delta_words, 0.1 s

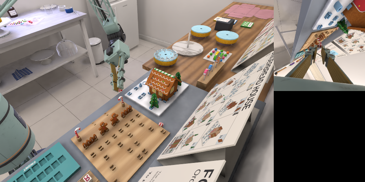R -119 504 595, 7 29 -95, 78 -62 -13, 19. Base. Camera 1494, -4 67 74, 100 6 0

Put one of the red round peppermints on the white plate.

R right 17 down 1 away 17 tipnear 8 ccw 10 tipleft 6 close 2 B500500500
